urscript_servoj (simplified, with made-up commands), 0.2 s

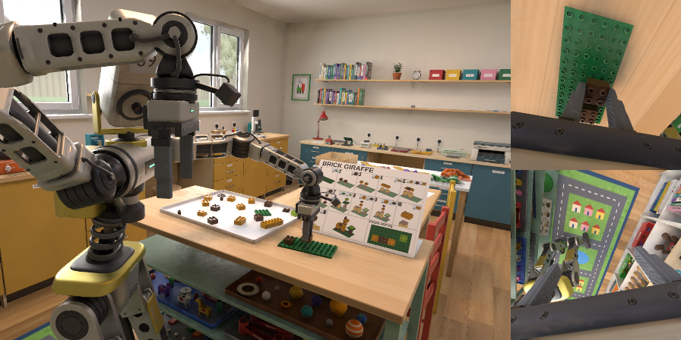R joints 18 134 4 107 139 -99 15, 279 -373 383, 0 0 -100, 0 -100 0, 110. L joints 94 30 -113 64 -77 74 8, 562 231 51, -1 0 -100, -39 -92 0, 31. Torso joints 453. Base. Camera 423 -883 514, -4 98 -21, 100 5 4
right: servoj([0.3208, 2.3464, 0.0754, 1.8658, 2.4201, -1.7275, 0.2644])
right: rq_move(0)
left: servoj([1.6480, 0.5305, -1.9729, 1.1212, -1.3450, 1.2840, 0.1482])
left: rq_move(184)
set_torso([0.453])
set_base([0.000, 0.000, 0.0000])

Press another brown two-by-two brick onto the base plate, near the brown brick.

left: servoj([1.6486, 0.5321, -1.9730, 1.1235, -1.3471, 1.2824, 0.1486])
left: rq_move(255)
